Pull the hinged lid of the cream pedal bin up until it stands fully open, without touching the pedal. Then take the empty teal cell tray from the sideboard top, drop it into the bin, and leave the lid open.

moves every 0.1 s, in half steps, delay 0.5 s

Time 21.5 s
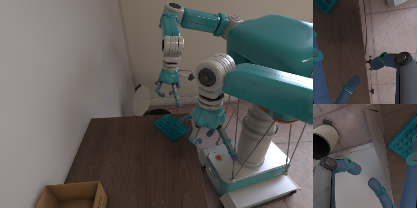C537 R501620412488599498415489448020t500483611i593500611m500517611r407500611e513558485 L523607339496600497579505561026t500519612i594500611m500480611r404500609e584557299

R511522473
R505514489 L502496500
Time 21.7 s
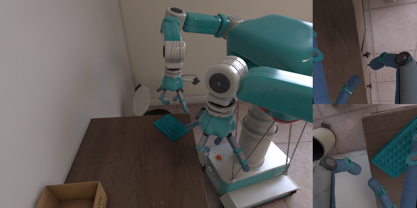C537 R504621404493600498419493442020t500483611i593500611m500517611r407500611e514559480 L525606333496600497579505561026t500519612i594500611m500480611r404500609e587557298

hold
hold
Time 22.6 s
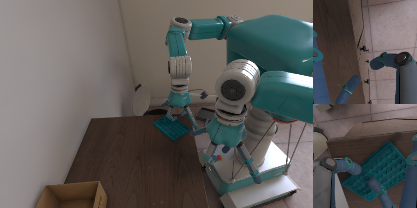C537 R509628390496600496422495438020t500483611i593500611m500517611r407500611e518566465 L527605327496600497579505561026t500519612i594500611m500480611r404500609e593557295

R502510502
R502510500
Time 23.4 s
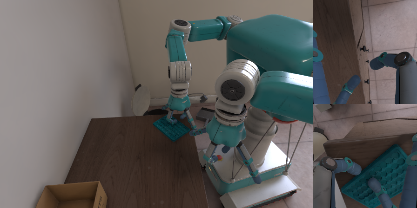C537 R509633391496600497422495438020t500483611i593500611m500517611r407500611e517569465 L527605327496600497579505561026t500519612i594500611m500480611r404500609e593557295

hold
Rm500502502
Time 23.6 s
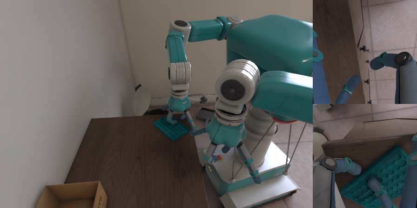C537 R509634391496600497422495438020t500483611i593500611m500517611r407500611e517569465 L527605327496600497579505561026t500519612i594500611m500480611r404500609e593557295

Rm500501501
hold
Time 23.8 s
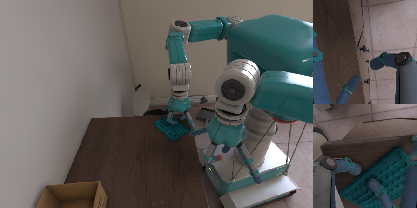C537 R509634391496600497422495438019t500483611i593500611m500516610r407500611e517570464 L527605327496600497579505561026t500519612i594500611m500480611r404500609e593557295

hold
R500500502m500501501
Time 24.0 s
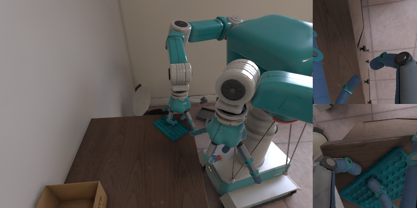C537 R509634391496600497422495438019t500483611i593500611m500516610r407500611e517570464 L527605327496600497579505561026t500519612i594500611m500480611r404500609e593557295

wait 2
Rm500502501
hold
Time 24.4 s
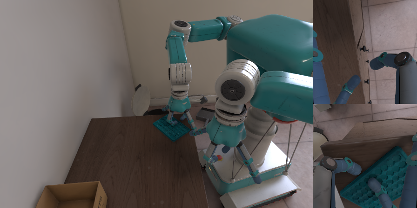C537 R509634391496600497422495438020t500483611i593500611m500516611r407500611e517570464 L527605327496600497579505561026t500519612i594500611m500480611r404500609e593557295

hold
Rt500505500m500496501
hold
Rt500505500m500496501
Rt500505500m500495501
Rt500505500m500495501
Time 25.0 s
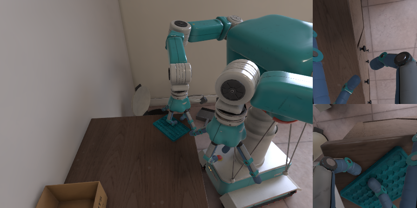C537 R509634391496600497422495438019t500483611i593500611m500516610r407500611e517570465 L527605327496600497579505561026t500519612i594500611m500480611r404500609e593557295

Rt500505500m500495500
Rt500505500m500501500
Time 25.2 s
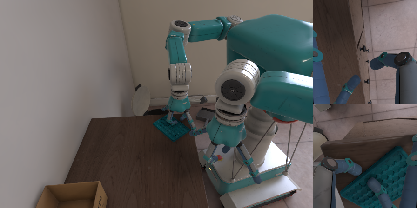C537 R509634391496600497422495438015t500486611i593500611m500515611r407500611e517570465 L527605327496600497579505561026t500519612i594500611m500480611r404500609e593557295

R502500500t500502498i502500498m500497498r498500498
Rt500504496i501500499m500493495r499500499
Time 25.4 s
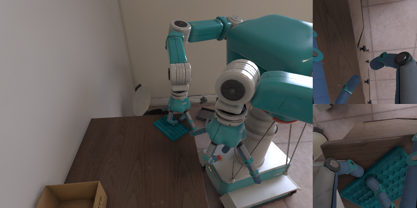C537 R509634391496600497422495438008t500489611i593500611m500511611r407500611e517570465 L527605327496600497579505561026t500519612i594500611m500480611r404500609e593557295

Rt500505495i498500502m500489493r502500502
Ri496500503r504500503
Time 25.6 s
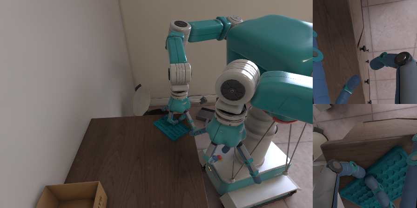C537 R509634391496600497422495438004t500492612i593500611m500509612r407500611e517570465 L527605327496600497579505561026t500519612i594500611m500480611r404500609e593557295

Ri495500504m500491494r505500504
Rt500506495i495500504r505500504
Ri495500503r505500503
hold
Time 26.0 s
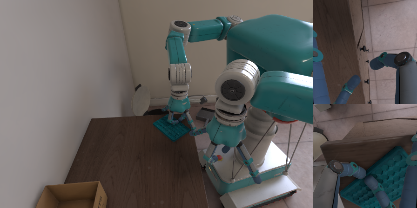C537 R509635391496600497422495438003t500493612i592500612m500509611r408500612e517570465 L527605327496600497579505561026t500519612i594500611m500480611r404500609e593557295

hold
Ri494500504r504500502
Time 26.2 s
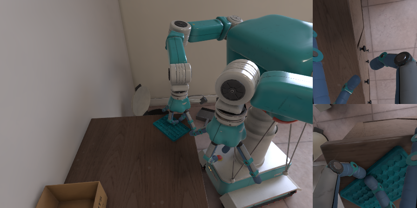C537 R509635391496600497422495438003t500492612i590500614m500509611r410500614e517570465 L527605327496600497579505561026t500519612i594500611m500480611r404500609e593557295

R500496500r506500503
R500494502
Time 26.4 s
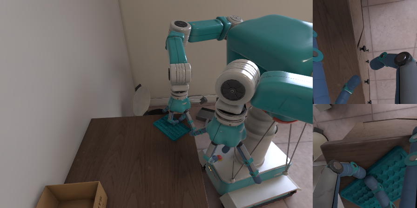C537 R509634391496600497422495438003t500492612i588500615m500509611r414500617e517570465 L527605327496600497579505561026t500519612i594500611m500480611r404500609e593557295

R500488502r505500503
R500482502r504500502
R502478500m500492495
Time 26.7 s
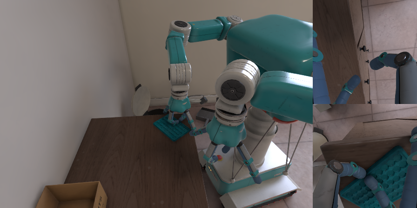C537 R509634391496600497422495438003t500492612i587500615m500509611r416500618e517570465 L527605327496600497579505561026t500519612i594500611m500480611r404500609e593557295

R502474500
R502476500
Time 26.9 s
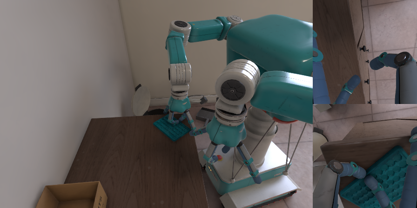C537 R509634391496600497422495438002t500493611i586500616m500508610r420500620e517570465 L527605327496600497579505561026t500519612i594500611m500480611r404500609e593557295

R502478500
R502486500
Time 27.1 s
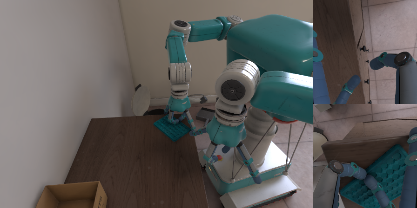C537 R509634391496600497422495438001t500493611i585500617m500508611r422500621e517569465 L527605327496600497579505561026t500519612i594500611m500480611r404500609e593557295

hold
R500496500
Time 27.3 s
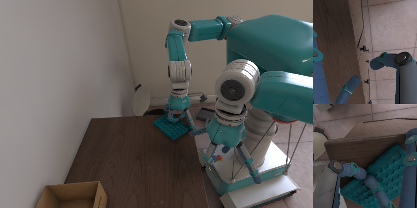C537 R509632391496600497422495438001t500493611i582500619m500508611r424500622e517568465 L527605327496600497579505561026t500519612i594500611m500480611r404500609e593557295

hold
R502496500
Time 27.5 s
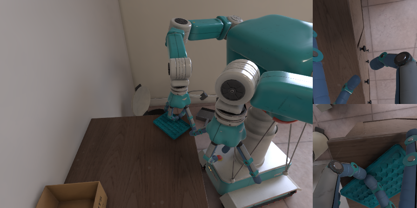C537 R509629391496600497422495438001t500493611i582500619m500508611r424500622e517567465 L527605327496600497579505561026t500519612i594500611m500480611r404500609e593557295

R504490500
R502482502
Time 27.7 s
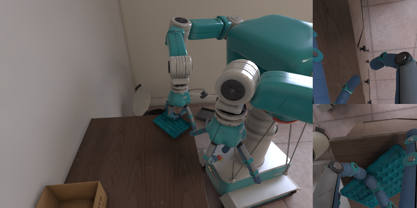C537 R509628391496600497422495438001t500493611i582500619m500508611r424500622e518566465 L527605327496600497579505561026t500519612i594500611m500480611r404500609e593557295

R501472508500502502500
R500464518
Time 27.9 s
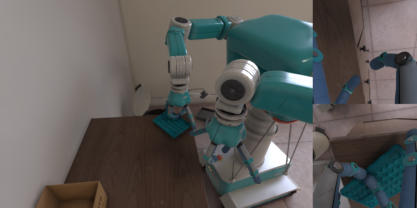C537 R509628391496600497422495438001t500493611i582500619m500508611r424500622e518566465 L527605327496600497579505561026t500519612i594500611m500480611r404500609e593557295

R499458538500504500500
R499460560500508500500
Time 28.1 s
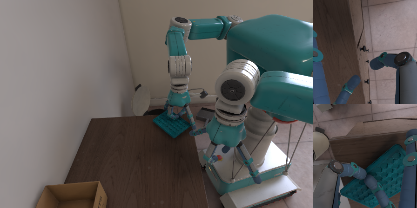C537 R509628391496600497422495438001t500493611i582500619m500508611r424500622e518566465 L527605327496600497579505561026t500519612i594500611m500480611r404500609e593557295

R498464582500512500500
R496474598500514500500
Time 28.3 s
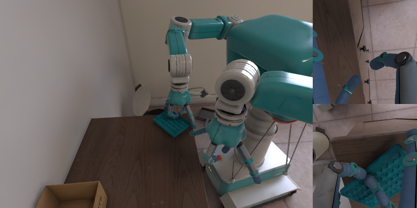C537 R509626391496600497422495438001t500493611i582500619m500508611r424500622e518565465 L527605327496600497579505561026t500519612i594500611m500480611r404500609e593557295

R493488608500516500500
R493504610500518500500
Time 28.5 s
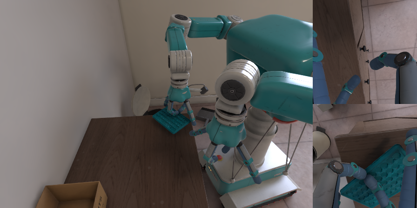C537 R509622394495600497421494439001t500493611i582500619m500508611r424500622e517562469 L527605327496600497579505561026t500519612i594500611m500480611r404500609e593557295

R491518606500518500500e496500598
R492532602502518500500e503502595
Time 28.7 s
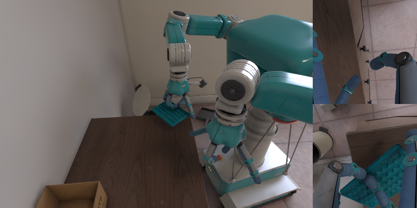C537 R508619399495600497419494441001t500493611i582500619m500508611r424500622e515560473 L527605327496600497579505561026t500519612i594500611m500480611r404500609e593557295

R492546598502520498500
R491558594500520498500
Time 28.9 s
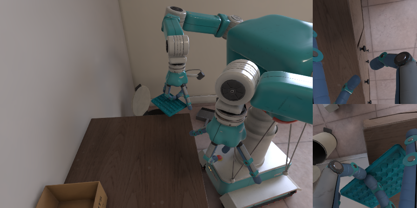C537 R508616409495600497417494445001t500493611i582500619m500508611r424500622e513558484 L527605327496600497579505561026t500519612i594500611m500480611r404500609e593557295

R490566585500520500500
R491572579502518500500
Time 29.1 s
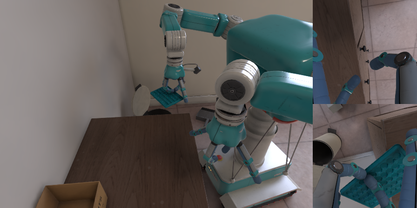C537 R507617424495600497412494452001t500493611i582500619m500508611r424500622e512557501 L527605327496600497579505561026t500519612i594500611m500480611r404500609e593557295

R491578571502518500500
R492584568500518500500
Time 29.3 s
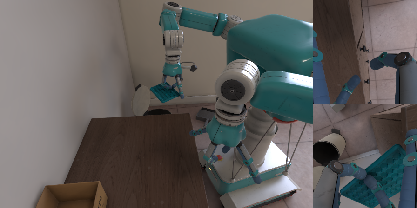C537 R506620432494600498410494457001t500493611i582500619m500508611r424500622e512557506 L527605327496600497579505561026t500519612i594500611m500480611r404500609e593557295

R490586565500516502500e511536542
R490588563500514502500
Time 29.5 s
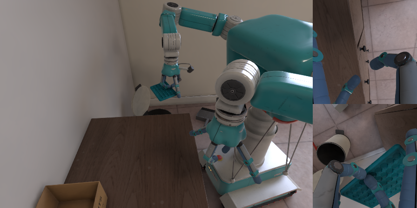C537 R505626442495600498407495464001t500493611i582500619m500508611r424500622e513560515 L527605327496600497579505561026t500519612i594500611m500480611r404500609e593557295

R491588559500512500500
R491590559500508500500
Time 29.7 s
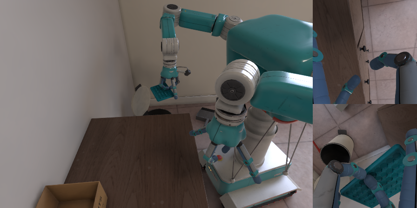C537 R503636452495600499404495472001t500493611i582500619m500508611r424500622e514566525 L527605327496600497579505561026t500519612i594500611m500480611r404500609e593557295

R491590559500504500500
R493590560
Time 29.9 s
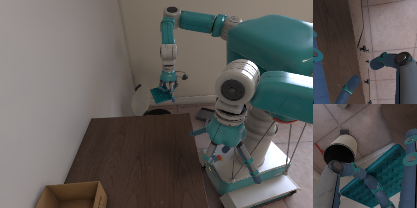C537 R503643458495600499403495477001t500493611i582500619m500508611r424500622e515568527 L527605327496600497579505561026t500519612i594500611m500480611r404500609e593557295

R493590560
R491590559e510540515
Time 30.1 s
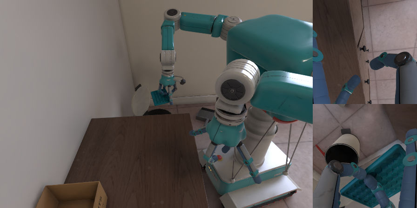C537 R502653464494600499402494482001t500493611i582500619m500508611r424500622e516572532 L527605327496600497579505561026t500519612i594500611m500480611r404500609e593557295

R491588561502500502500
R492586564
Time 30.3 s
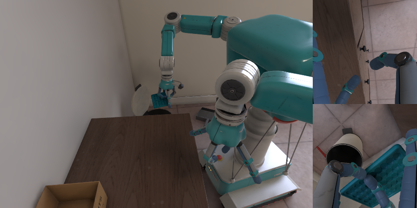C537 R500663470495600499401495485001t500493611i582500619m500508611r424500622e518577535 L527605327496600497579505561026t500519612i594500611m500480611r404500609e593557295

R494584566
R492584566
